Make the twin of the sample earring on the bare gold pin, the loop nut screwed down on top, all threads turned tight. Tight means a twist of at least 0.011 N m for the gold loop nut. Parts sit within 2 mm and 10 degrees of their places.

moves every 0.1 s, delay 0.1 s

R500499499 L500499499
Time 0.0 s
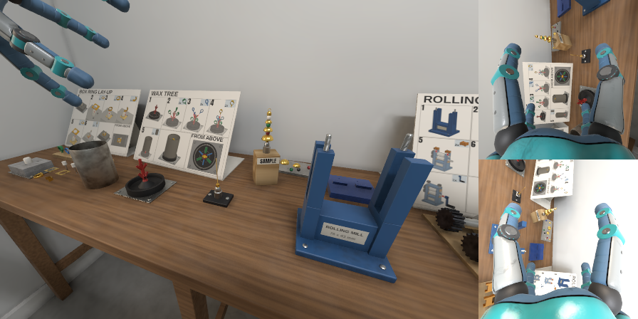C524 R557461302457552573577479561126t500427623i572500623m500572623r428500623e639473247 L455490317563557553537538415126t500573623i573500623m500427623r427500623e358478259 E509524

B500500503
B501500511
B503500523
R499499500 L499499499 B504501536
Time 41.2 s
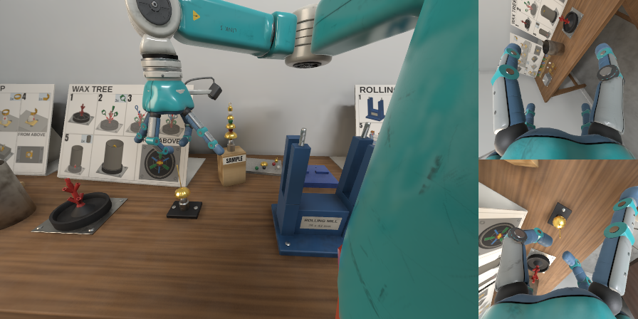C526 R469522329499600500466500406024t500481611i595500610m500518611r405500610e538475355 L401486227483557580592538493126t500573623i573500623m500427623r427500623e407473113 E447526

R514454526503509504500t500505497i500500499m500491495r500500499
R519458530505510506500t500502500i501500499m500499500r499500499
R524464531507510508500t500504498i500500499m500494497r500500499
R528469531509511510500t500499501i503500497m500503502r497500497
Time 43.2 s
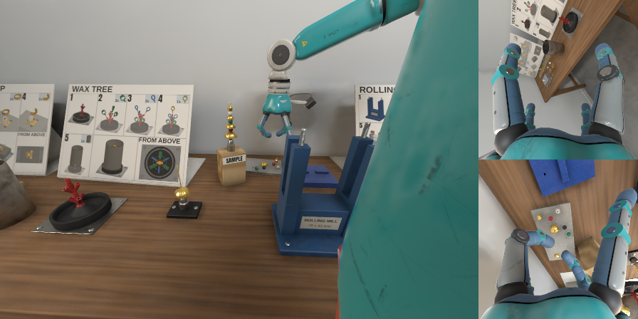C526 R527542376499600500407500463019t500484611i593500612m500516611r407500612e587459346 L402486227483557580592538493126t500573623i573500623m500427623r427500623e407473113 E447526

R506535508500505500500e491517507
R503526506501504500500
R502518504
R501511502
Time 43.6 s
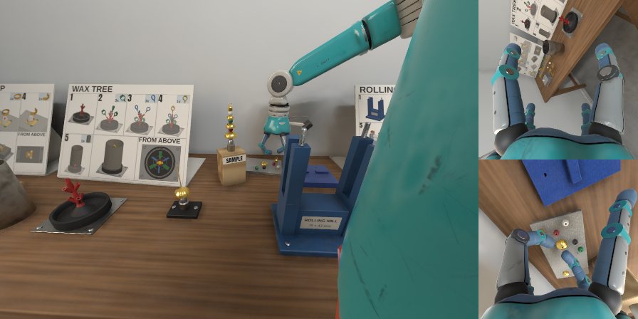C526 R529555379500600500405500469019t500484611i593500612m500516611r407500612e584465348 L402486227483557580592538493126t500573623i573500623m500427623r427500623e407473113 E447526

R501505500500501500500
R501501500
R500499500500500500500
hold
hold
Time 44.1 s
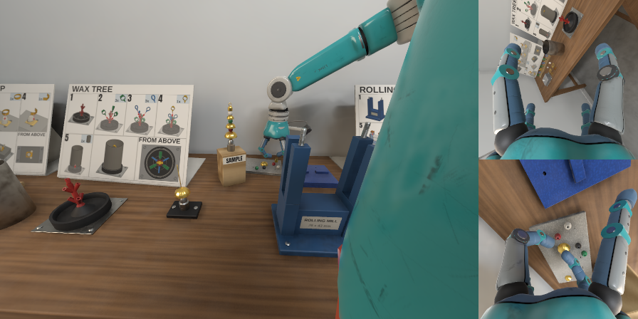C526 R529557379500600500405500470019t500484611i593500612m500516611r407500612e584466348 L402486227483557580592538493126t500573623i573500623m500427623r427500623e407473113 E447526

hold
R502503499
R503509499
R503512500500499500500
R502511500
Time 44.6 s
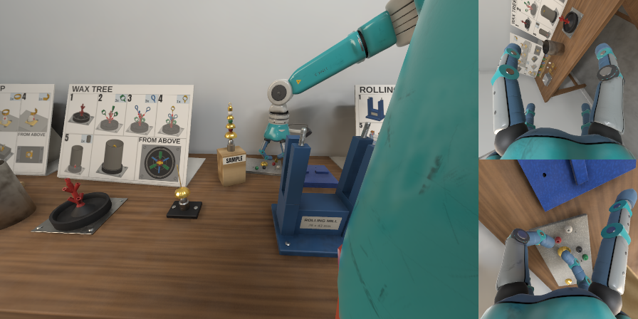C526 R530561379500600500405500469019t500484611i593500612m500516611r407500612e584468349 L402486227483557580592538493126t500573623i573500623m500427623r427500623e407473113 E447526

R501509499500499500500
R501508499
R501506500
R500504500
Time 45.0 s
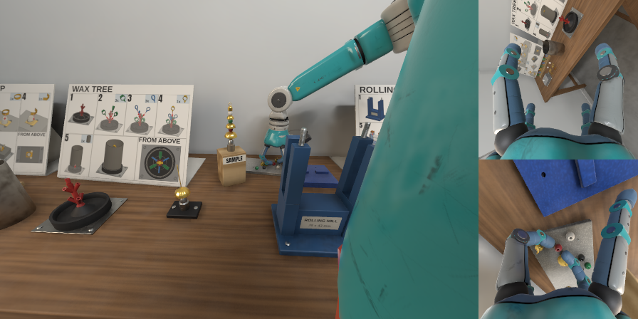C526 R530564379500600500405500468019t500484611i593500612m500516611r407500612e583470349 L402486227483557580592538493126t500573623i573500623m500427623r427500623e407473113 E447526

hold
R500500500
Rt500504500m500496500
Rt500505500m500495500
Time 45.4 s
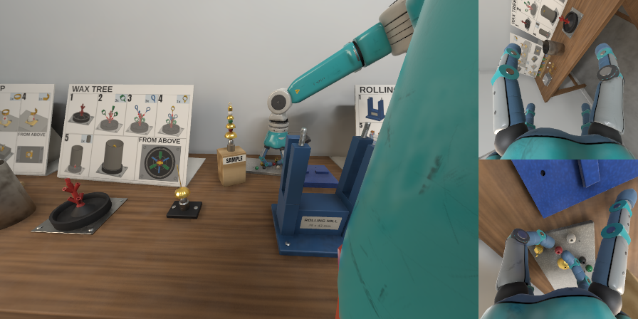C526 R530565379500600500405500468016t500485611i593500612m500515611r407500612e583471349 L402486227483557580592538493126t500573623i573500623m500427623r427500623e407473113 E447526

Rt500505500
Rt500505500m500495500
Rt500505500m500495500
Rt500500499m500499500
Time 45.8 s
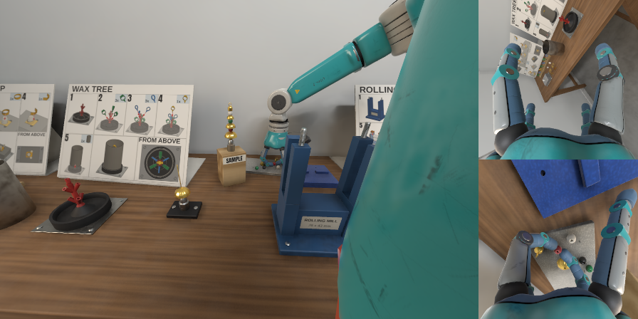C526 R530565379500600500405500468008t500490612i593500612m500511612r407500612e583471349 L402486227483557580592538493126t500573623i573500623m500427623r427500623e407473113 E447526

Rt500501498i502500498m500496497r498500498
Ri501500500m500496496r500500499
Rt500504498i499500501m500495497r501500501
Ri499500501r501500501
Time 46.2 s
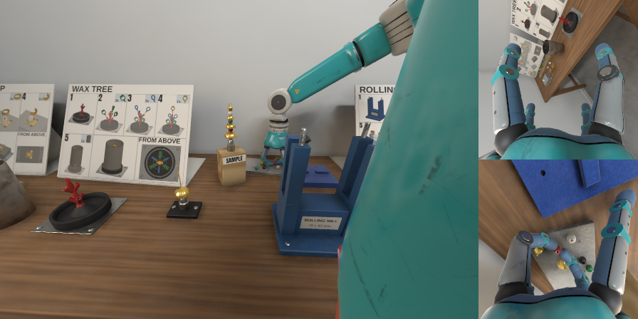C526 R530565379500600500405500468008t500489611i592500612m500510611r409500613e583471349 L402486227483557580592538493126t500573623i573500623m500427623r427500623e407473113 E447526

hold
Ri498500502
hold
R500498500m500494496r501500501
R500492499i498500501r502500501
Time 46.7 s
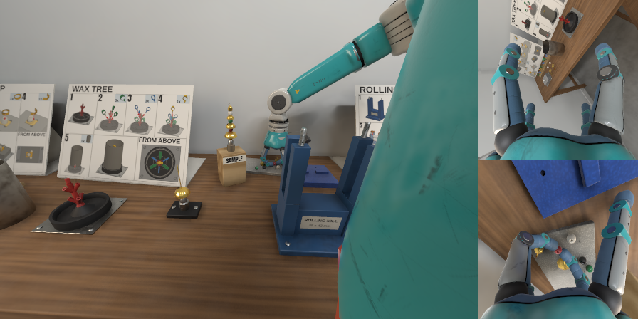C526 R530565379500600500405500468007t500490611i590500614m500511611r409500613e583471349 L402486227483557580592538493126t500573623i573500623m500427623r427500623e407473113 E447526

R500484499i498500502r503500502
R500474499500498500500t500504498i497500502
R499467499500496500500i495500503r504500503
R496458498501494500500
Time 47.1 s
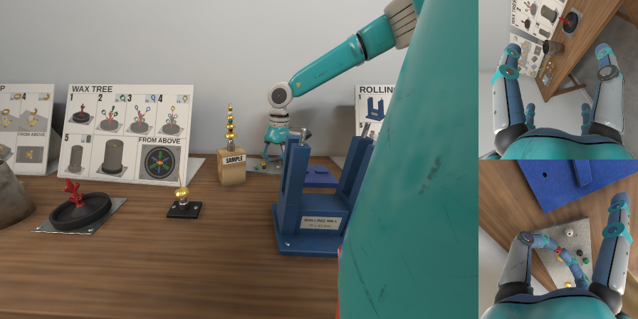C526 R530557379500600500406500466007t500490611i588500615m500510611r412500615e585465348 L402486227483557580592538493126t500573623i573500623m500427623r427500623e407473113 E447526

R493450497501493500500
R490446494504491501500i496500502r501500500
R486445491508490502500
R483447489511489502500i496500502r499500499
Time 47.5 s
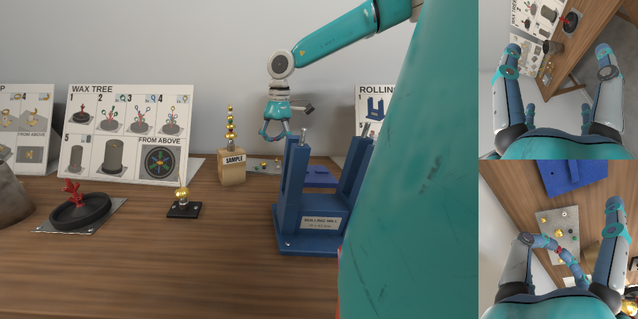C526 R526536377499600505410501456007t500490612i583500618m500510611r416500618e588454344 L402486227483557580592538493126t500573623i573500623m500427623r427500623e407473113 E447526

R480449487513489503500t500504497r503500501
R477453485513488504500r504500502
R474456482513487504500
R471459479512487504500r503500502
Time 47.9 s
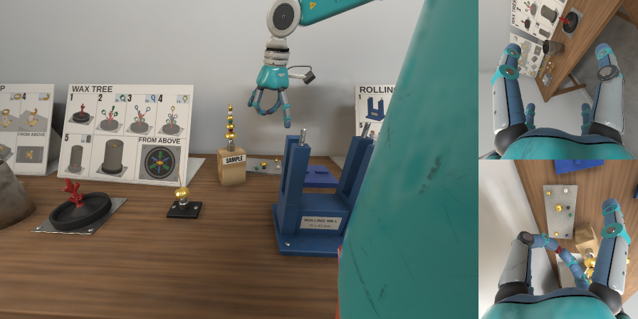C526 R517515372492597523419507442007t500490611i580500620m500510611r418500619e590447341 L402486227483557580592538493126t500573623i573500623m500427623r427500623e407473113 E447526

R468463476510487503500
R464470472504486501500
R460478469497486499500e470517522
R459488467491487497500e458522525
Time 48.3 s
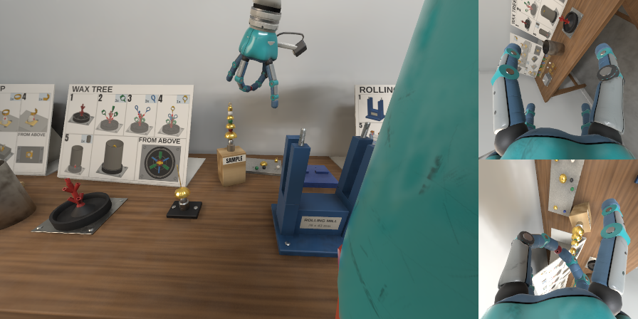C526 R500500360483594529434510426007t500490611i580500620m500510611r420500620e582451347 L402486227483557580592538493126t500573623i573500623m500427623r427500623e407473113 E447526

R460497466489487494500e449524524
R462508465488487492500
R464516465488488491500
R466524465490488491500
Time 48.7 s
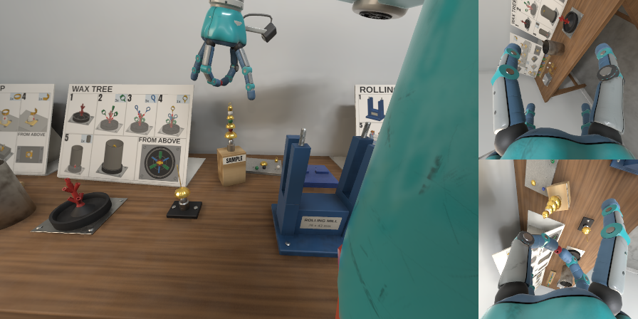C526 R484503344490599510450504414007t500490611i580500620m500510611r420500620e560461355 L402486227483557580592538493126t500573623i573500623m500427623r427500623e407473113 E447526

R468530466492489492500
R472534469494490494500
R477537473496491496500
R484536479498493498500
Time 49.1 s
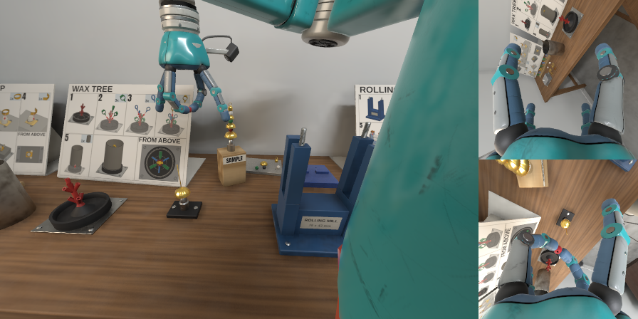C526 R472517331500600500464500407007t500490611i580500620m500510611r420500620e540472356 L402486227483557580592538493126t500573623i573500623m500427623r427500623e407473113 E447526

R490532486500495500500
R495525492500496500500
R498518496
R499510498500499501500
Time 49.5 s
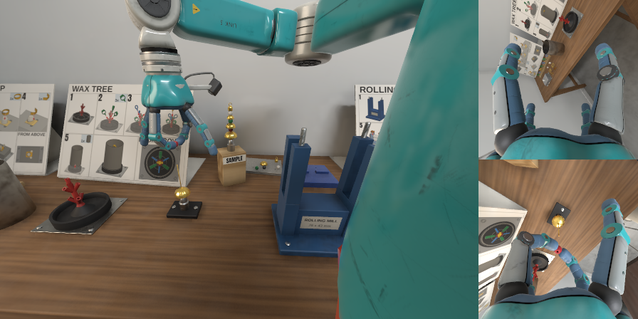C526 R469528327500600500470500405007t500490611i580500620m500510611r420500620e536479354 L402486227483557580592538493126t500573623i573500623m500427623r427500623e407473113 E447526

R500504499
hold
hold
hold
hold
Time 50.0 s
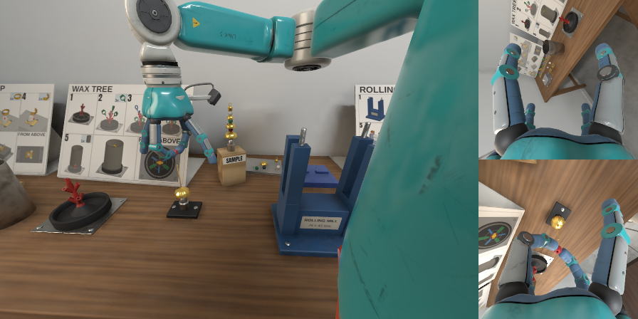C526 R468530326500600500470500405007t500490611i580500620m500510611r420500620e536480354 L402486227483557580592538493126t500573623i573500623m500427623r427500623e407473113 E447526

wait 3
R500500499
R500503499
R500505499
R501505499
R501504499
